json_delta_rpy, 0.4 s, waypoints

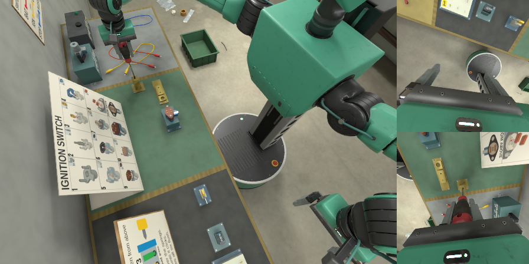R 567 -377 206, 1 -2 -100, 99 -12 1, 32. L 371 422 255, 0 0 -100, 0 -100 0, 110. Base. Camera 631 279 765, -24 -37 -90, -87 49 3

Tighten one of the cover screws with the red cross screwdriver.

{"right": {"position": {"x": -12.8, "y": 66.0, "z": 32.8}, "rotation": {"roll": 0.2, "pitch": 0.1, "yaw": 37.0}, "grip": 0.07}, "left": {"position": {"x": 0.6, "y": -0.4, "z": -0.1}}, "base": {"forward": 0.0, "left": -0.2, "turn_left": 0.0}}
